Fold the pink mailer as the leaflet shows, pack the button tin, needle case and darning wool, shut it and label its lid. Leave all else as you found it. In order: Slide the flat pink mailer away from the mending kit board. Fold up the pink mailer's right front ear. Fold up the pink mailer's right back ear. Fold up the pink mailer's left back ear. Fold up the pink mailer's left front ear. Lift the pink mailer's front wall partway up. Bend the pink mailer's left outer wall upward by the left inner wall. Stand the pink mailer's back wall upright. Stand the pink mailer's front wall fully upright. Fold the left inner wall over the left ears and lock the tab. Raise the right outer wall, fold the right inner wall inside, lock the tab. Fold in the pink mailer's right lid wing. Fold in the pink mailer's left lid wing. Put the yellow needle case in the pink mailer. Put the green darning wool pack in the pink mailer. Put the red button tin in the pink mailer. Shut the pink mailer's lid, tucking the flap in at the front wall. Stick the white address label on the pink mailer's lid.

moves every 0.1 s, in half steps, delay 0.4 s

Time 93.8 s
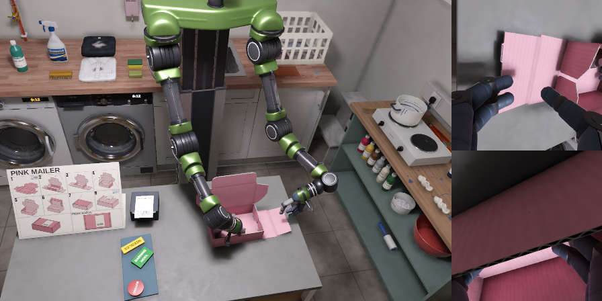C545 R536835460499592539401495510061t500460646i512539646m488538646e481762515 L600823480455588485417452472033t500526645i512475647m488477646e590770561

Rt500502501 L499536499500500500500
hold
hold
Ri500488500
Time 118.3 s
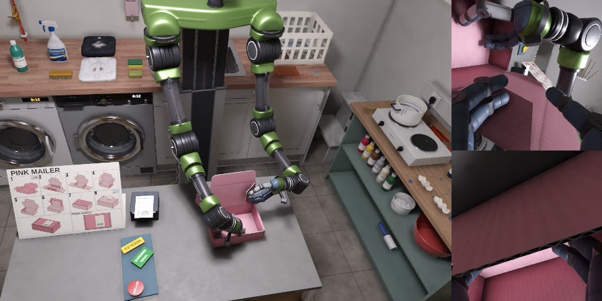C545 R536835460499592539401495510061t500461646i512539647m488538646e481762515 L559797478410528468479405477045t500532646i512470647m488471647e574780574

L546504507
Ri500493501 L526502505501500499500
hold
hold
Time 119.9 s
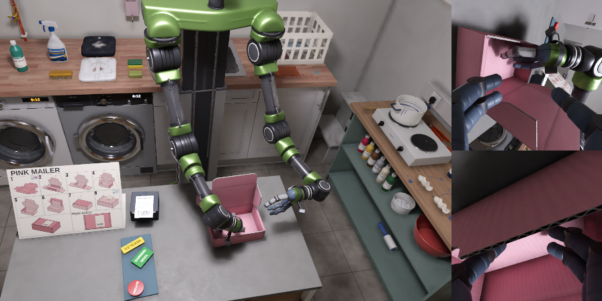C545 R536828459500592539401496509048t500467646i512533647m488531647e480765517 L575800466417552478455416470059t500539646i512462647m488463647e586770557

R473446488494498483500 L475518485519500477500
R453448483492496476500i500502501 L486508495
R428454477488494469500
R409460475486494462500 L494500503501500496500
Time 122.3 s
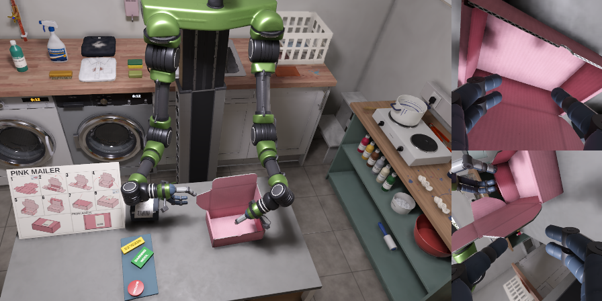C545 R490799476584549523447584511045t500468645i512530647m488530647e450783550 L550814462473592528419494442059t500539646i512462647m488462647e568764542

hold
hold
hold
L502498504
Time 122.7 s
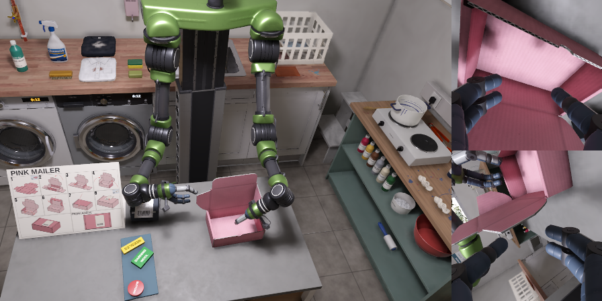C545 R491800478586545524452587512045t500468645i512530647m488530647e451783551 L550814462473592528419494442059t500539646i512462647m488462647e568764542

R502498504 L502498507
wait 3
L500540506503502494500
R503498503500500497500 L497582509507502490500
R514500508497504489500 L496612510509504487500
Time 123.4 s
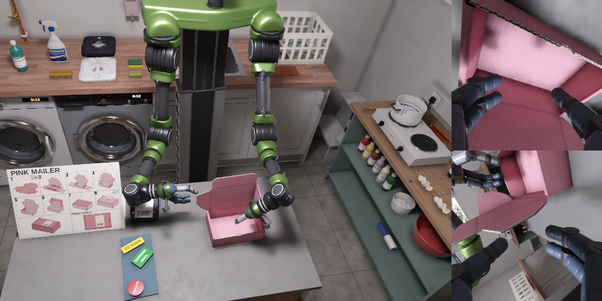C545 R491800478586545524452587512045t500468645i512530647m488530647e451783552 L550814462473592528419494442059t500539646i512462647m488462647e568764543

R527500515495508482500 L496612507508502488500
R538502521493512475500 L499594504504500490500
R539500523492512473500 L500570506
R528500517495508479500 L502540504
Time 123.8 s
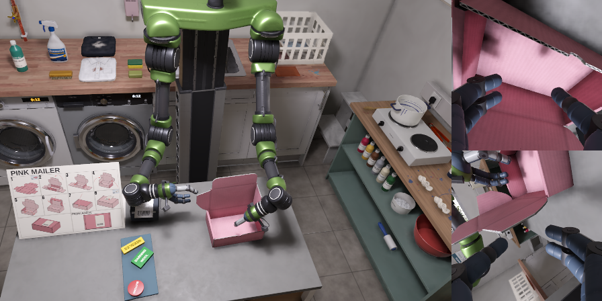C545 R492800478587543523453588512045t500468645i512530647m488530647e451783552 L550824463477592531418499443059t500539646i512462647m488462647e567763541

R515498511
Lt500501500
hold
Lt500501500i500501502
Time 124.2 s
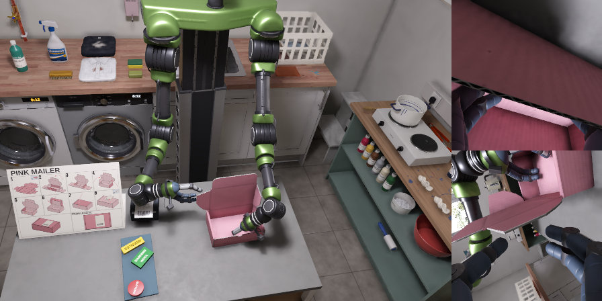C545 R498800481593532516467594510045t500468645i512530647m488530647e452784558 L550836463481592533418504443060t500539646i512461646m488462647e566760537

hold
hold
R503500500
R504500498
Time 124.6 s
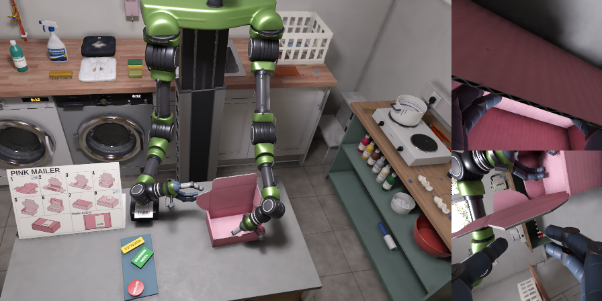C545 R498800482594530516469594511045t500468645i512530647m488530647e453784558 L550836463481593533418504443060t500538645i512461645m488462647e566759537

R504500496 Lt500502500i500502503
hold
R503500497
hold
Lt500502501
hold
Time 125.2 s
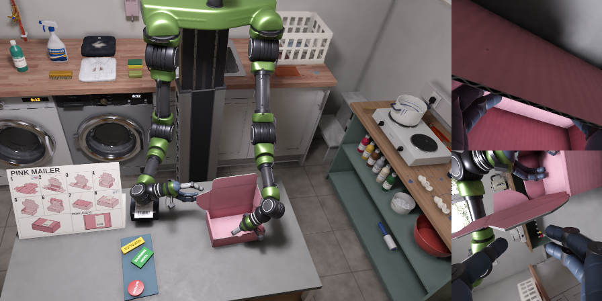C545 R498800481594530516468594511045t500468645i512530647m488530647e453784558 L550836463482593533418505442060t500539645i512462646m488462647e566759537

R505500486
R506498462499502499500 Li500502502
R511500442 L503522506
R515502434499502499500
R520504437
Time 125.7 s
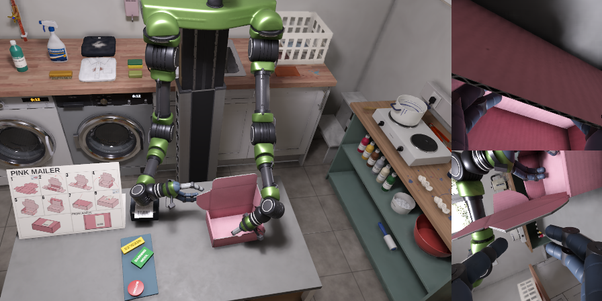C545 R499800481594530516468594511045t500468645i512530647m488530647e453784558 L550836463482593533418505442060t500539646i512462647m488462647e566759537

R526504445
R534500449
R541494456 Li500502502
R550490467
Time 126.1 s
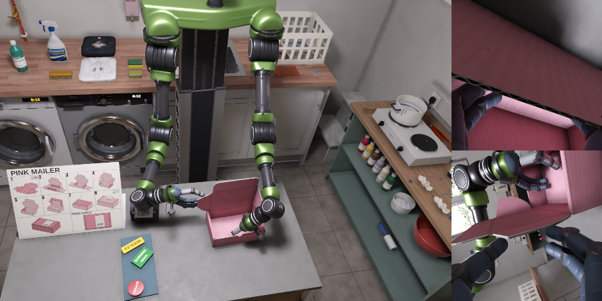C545 R500800472595529515470595510045t500469645i512530647m488530647e452782548 L550835463482593533419505442060t500539646i512462647m488462647e566759537

R554488480
R559486489
R558488496
R555490505i500497499
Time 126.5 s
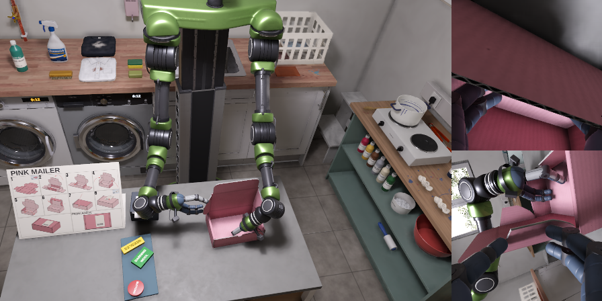C545 R506799464595529515470595510046t500468645i512531647m488530647e453780541 L550835463482593533419505442060t500539646i512462647m488462647e566759537

R552492515m500499500
R548494528i500499500
R544498541m500497500
R539504552
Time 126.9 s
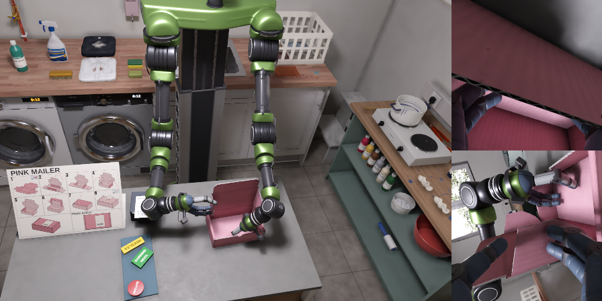C545 R515797463594529515469595510047t500468645i512531647m488533647e455780541 L550835463482593533419505442060t500539646i512462647m488462647e566759537

R533508561501502499500m500497500
R523510557 Li500502501
hold
R497502503 Lt500503500
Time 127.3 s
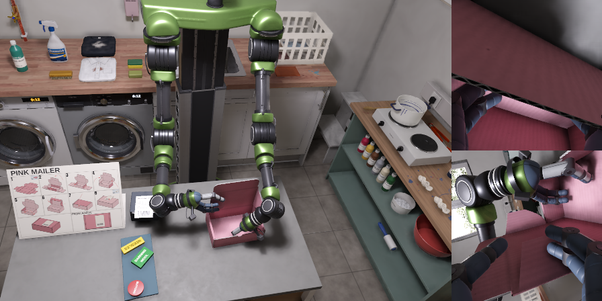C545 R522796469594529514469595510045t500468645i512530647m488531646e456782547 L550835463482593533419505442060t500539646i512462647m488462647e566759537

R477498465 Li500503501
R465494446500500500500
R463494443m500501500
R467496456
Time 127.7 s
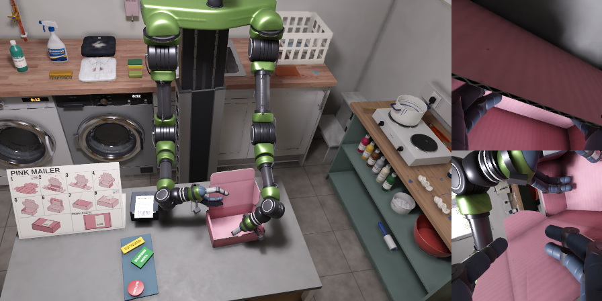C545 R525797475595529514469595510044t500468645i512530647m488529646e456783553 L550836463482593533419505442060t500539646i512462646m488462647e566759537

R468498467m500502500 Lt500502500
R461500475
R448504476500498503500
R450504481
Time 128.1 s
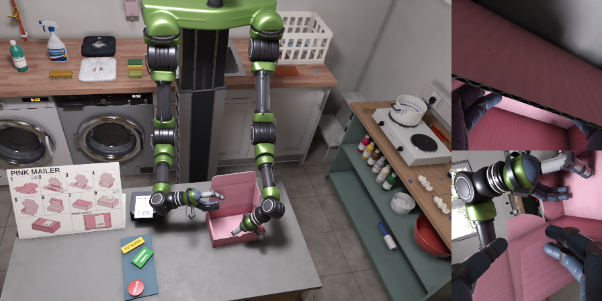C545 R519796467595529514470595510044t500468645i512530647m488529646e456782545 L550836463482593533419505442060t500539645i512462646m488462647e566759537

hold
R486502495 Lt500502501i500502502
hold
Li500503502
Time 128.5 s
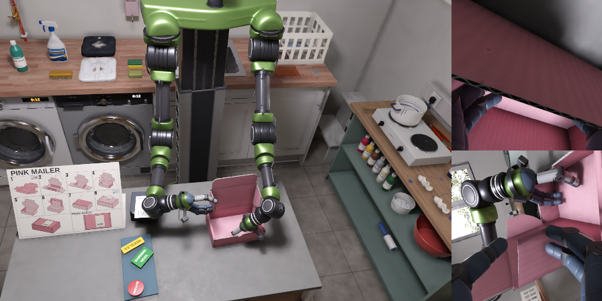C545 R511797463594529515469595510045t500468645i512530647m488530646e454780541 L550836463482593533419505442060t500539645i512462646m488462647e566759537

hold
Li500503502
R498502496501502501500t500497500i500503500m500503500 L502520507
R477510481505508513500 L502512507
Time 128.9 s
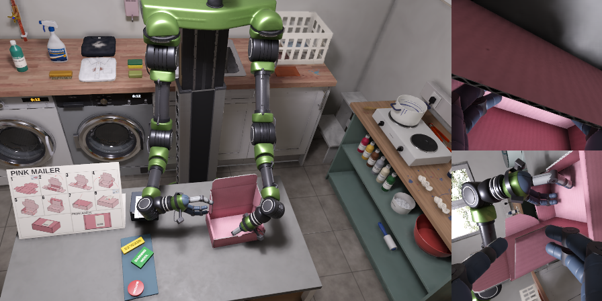C545 R509797463594530515469594510045t500468645i512530647m488530646e453780540 L550836463482593533419505442060t500539645i512462646m488462647e566759537

R451522465507516525500 L502502507
R433528452510522536500 L502492507
R425532449511524541500 L500478506
R422532449511526541500 L500440503499502504500t500499500
R420532451511526541500 L500402500500504503500i500499499
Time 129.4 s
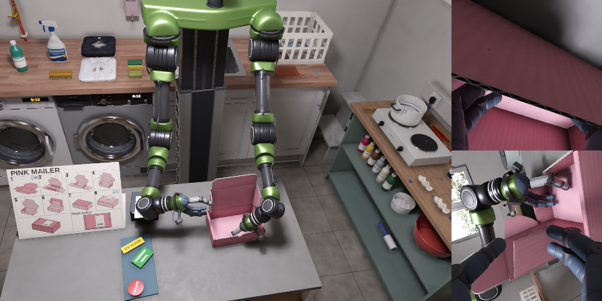C545 R506799460593535512464592513050t500466645i512533647m488533646e453780540 L550835463482593533419505442060t500540646i512462647m488462647e566760537

R422532449511526541500 L500392497499504501500
R422532446513526542500 L500404497i500498499
R423534445513526542500 L506426497496502502500
R423534445513526542500 L511442497494502503500
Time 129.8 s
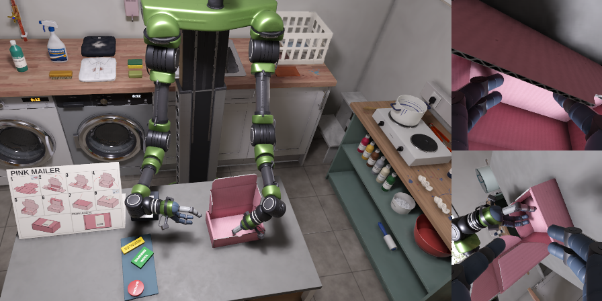C545 R493805450584555503447581525050t500465645i512533647m488533646e450780539 L550828463481592533418504443060t500540646i512464648m488462647e566762540

R423534445511526541500 L527456500490502505500
R423534445511526541500 L541462503488504508500
R423534445510526542500 L561470508481506509500
R427532449511524541500 L580476514475506512500
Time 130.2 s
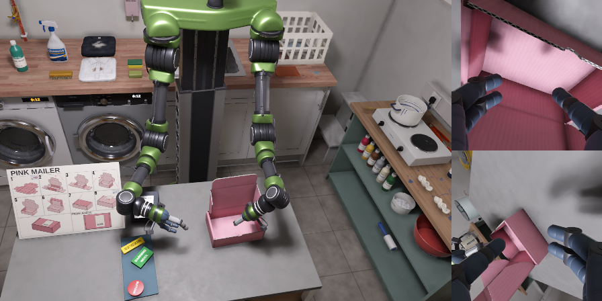C545 R479811441569573496434564540051t500465645i512533647m488533646e447778535 L550814462481593532417502444061t500540646i512462647m488462647e566762540

R449522464508518529500 L600484525468506517500
R472510483 L619490534463504520500
L630496542458504521500
L635500546458504521500
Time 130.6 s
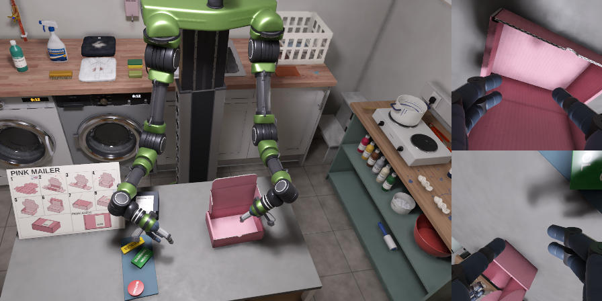C545 R466817431549587493428545554051t500465645i512533647m488533646e445775529 L559808462478595523416493447061t500540646i512462647m488462647e571765544

R500498503499500501500 L636502547458502521500
R501500501 L628504545460502520500
L590504532471502514500
L549502518
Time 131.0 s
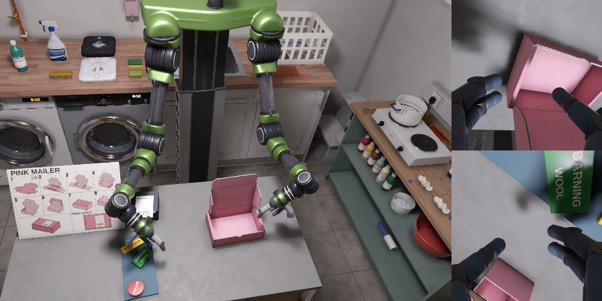C545 R462819429543590493428539558051t500465645i512533647m488533646e445774528 L579807467467594502416471453061t500540646i512462647m488462647e580770554

hold
hold
hold
hold
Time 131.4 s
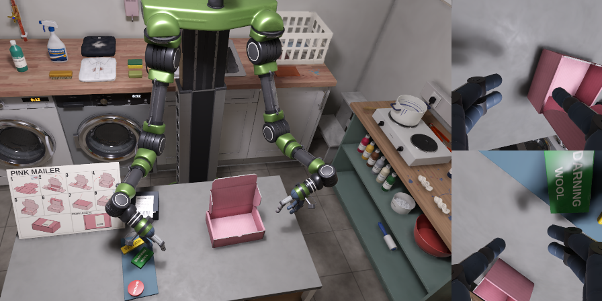C545 R462819429542590493428539557051t500465645i512533647m488533646e445774527 L596808473458589485419456461061t500540646i512462647m488462647e586771560

hold
hold
R499498504
R497498506
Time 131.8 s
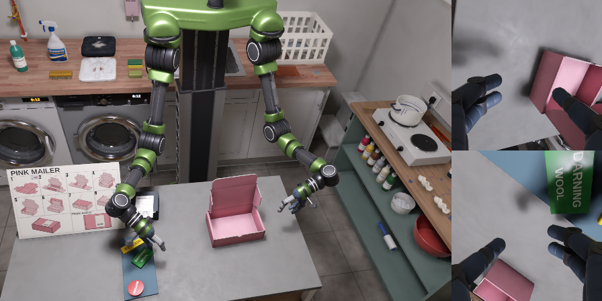C545 R462819429542590493428539557051t500465645i512533647m488533646e445774528 L596808473458590485419456461061t500540646i512462647m488462647e587771560

hold
hold
R500498503
hold
hold
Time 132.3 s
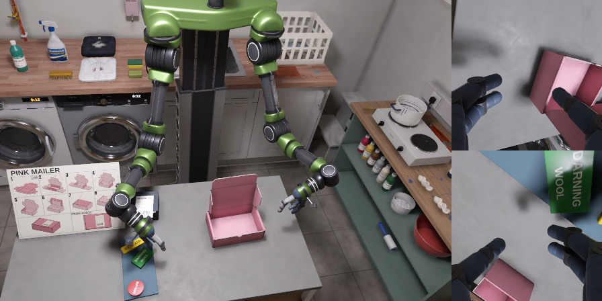C545 R462819429542590493428539557051t500465645i512533647m488533646e445775528 L596808473458590485419456461061t500540646i512462647m488462647e587771560

R501494501 L499496501
R500484503e500484494 L499486501e501484499
R500468503e500466494 L500470503e501468499
R499452501e498450496 L500452503e501452499
R500438503e498444496 L499438504e501446499
R500432503e500444494 L499432504e501444499
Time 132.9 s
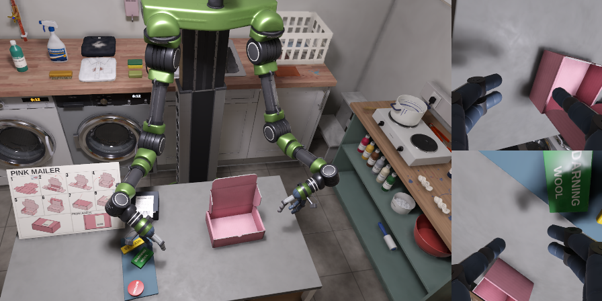C545 R462818429542590493428539557051t500465645i512533647m488533646e445774528 L596807472458590485419456461061t500540646i512462647m488462647e587771560

R500436503e498444496 L500436503e503444497
R500442503e500444494 L500442503e503444497
R500444500e500444494 L500444500e503444497
R500446500e500444494 L499446501e501446499
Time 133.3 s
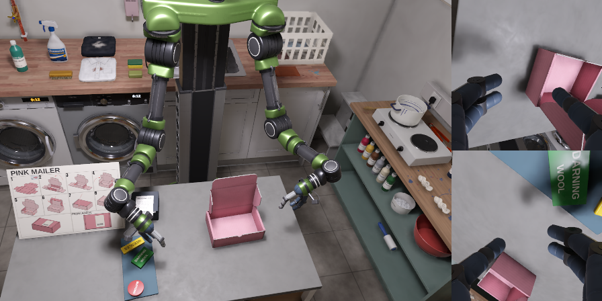C545 R462809429543590493428539557051t500465645i512533647m488533646e445766528 L596798473458590485419456461061t500540646i512462647m488462647e587763560

R500448503e498446496 L499448501e501446499
R500448503e500446497 L500448503e501446499
R500448503e500446497 L500448503e501446499
R500454503e498446496 L500456503e501446499
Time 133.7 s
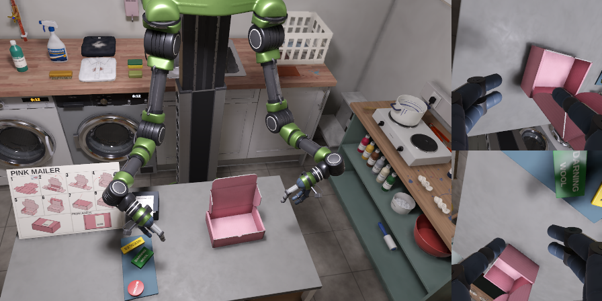C545 R462800429542590493428539557051t500465645i512533647m488533646e445757528 L596789473458590485419456461061t500540646i512462647m488462647e587754560

R500468503e498454496 L500468503e501456499
hold
hold
hold
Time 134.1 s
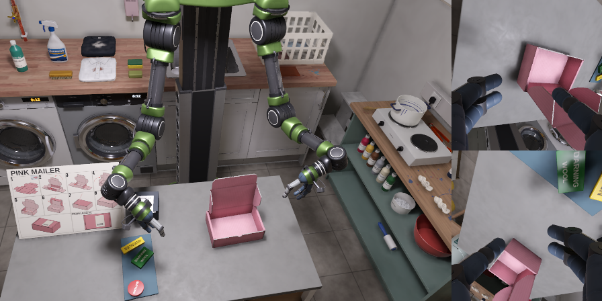C545 R462791429542590493428539557051t500465645i512533647m488533646e445749528 L596780473458590485419456461061t500540646i512462647m488462647e587745560

hold
R472528507503508511500
R444558513508514524500
R421580517511520532500
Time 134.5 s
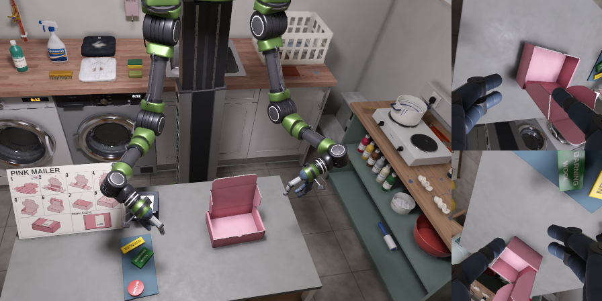C545 R462790429543590493428539557051t500465645i512533647m488533646e445745528 L596779473458590485419456461061t500540646i512462647m488462647e587742560

R414586519510522536500
R412588519510522536500
R413590520511522538500
R413590517511522538500
R419584517510520536500
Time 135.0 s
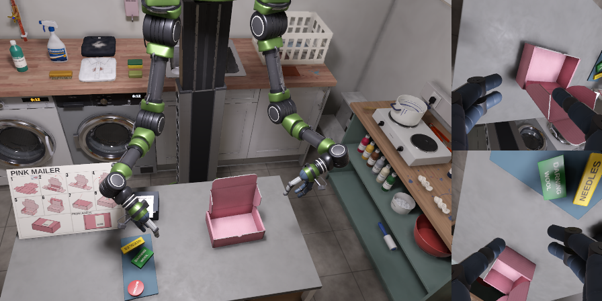C545 R453799431531595494428527564051t500465645i512533647m488533646e444746530 L596779473458590485419456461061t500540646i512462647m488462647e587742560

R441560513507514525500
R468530508503508514500
hold
hold
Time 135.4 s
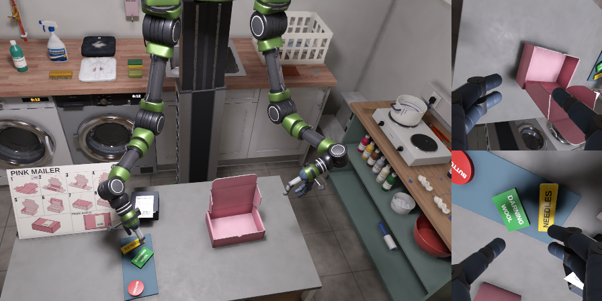C545 R438815433509600498434508575051t500465645i512533647m488533646e443746530 L596779473458590485419456461061t500540646i512462647m488462647e587742560

hold
R501516501
R501534501
R501548501
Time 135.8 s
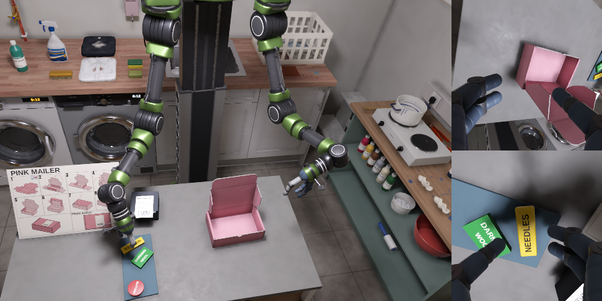C545 R432821435501600500437501578051t500465645i512533647m488533646e443746530 L596779473458590485419456461061t500540646i512462647m488462647e587742560

R500550500499502501500
R500552500
R501550501
R501534501
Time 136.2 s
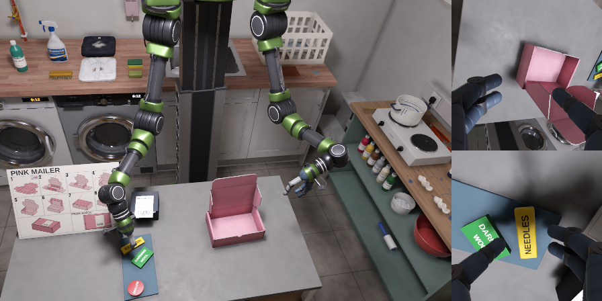C545 R432824435501600500437500578051t500465645i512533647m488533646e443745528 L596779473458590485419456461061t500540646i512462647m488462647e587742560

hold
R500504503
hold
hold
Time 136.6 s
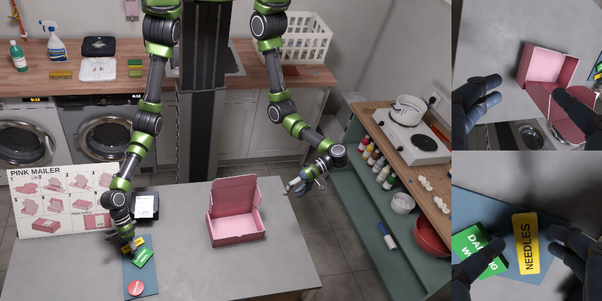C545 R432833434500600500438500578051t500465645i512533647m488533646e442743525 L596779473458590485419456461061t500540646i512462647m488462647e587742560

Rt500504500i500496500m500496500
Rt500512500i500488500m500488500
Ri500488500
Rt500512500i500488500m500488500
Rt500511500i500488500m500488500
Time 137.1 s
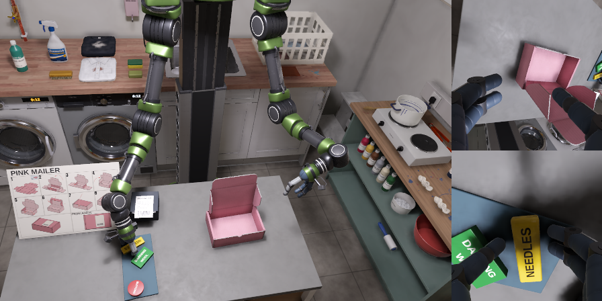C545 R432834434500600500438500578050t500465645i512533647m488533646e442743525 L596778473458590485419456461061t500540646i512462647m488462647e587742560

Rt500501499i500499499m500499499
Rt500504498i500497498m500498498
Rt500508496i500495497m500495497
hold
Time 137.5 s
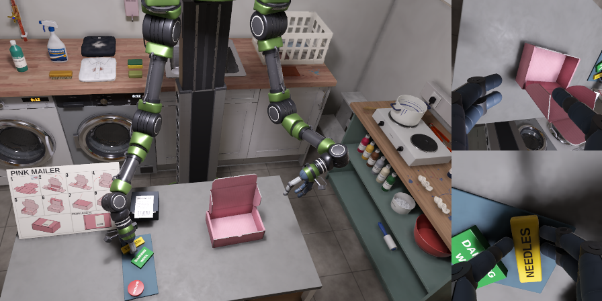C545 R432834434500600500438500578028t500477646i512522647m488522647e442743525 L596779473458590485419456461061t500540646i512462647m488462647e587742560

Ri500493498m500493498
hold
hold
hold
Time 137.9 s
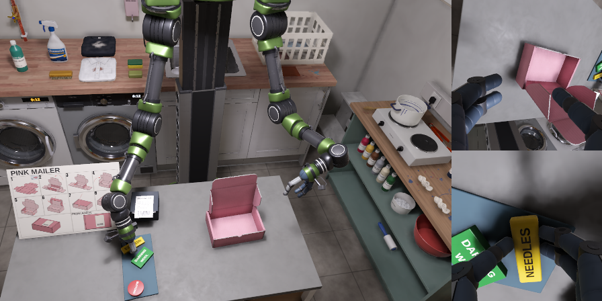C545 R432835434500600500438500578028t500477645i512522647m488522646e442743525 L596779473458590485419456461061t500540646i512462647m488462647e587742560

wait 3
R500494503
R500480503
R500464503
R501452501
R501450501
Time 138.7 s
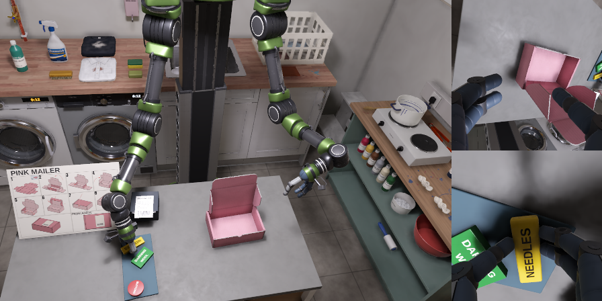C545 R432834434500600500438500578027t500477645i512522647m488522646e442743525 L596779473458590485419456461061t500540646i512462647m488462647e587742560

R500462500
R500480503
hold
hold
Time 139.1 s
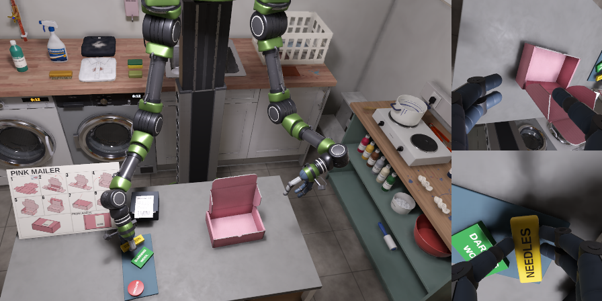C545 R432828434500600499438500578027t500477645i512522647m488522646e443745528 L596778473458590485419456461061t500540646i512462647m488462647e587742560

hold
hold
hold
R468476505501500499500
R437456509503502497500
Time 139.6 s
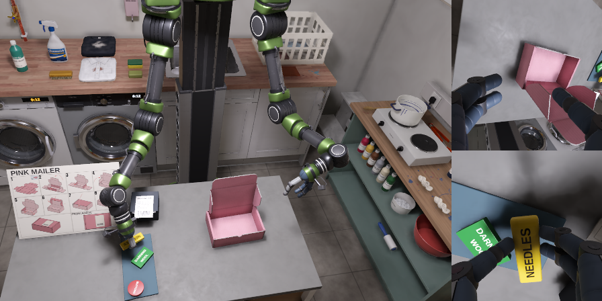C545 R432826434500600500438500578027t500477645i512522647m488522646e443745529 L596778473458590485419456461061t500540646i512462647m488462647e587742560

R411440510503504497500
R406436513503504497500
R404434515503504497500
R409438513503504497500
R434454510
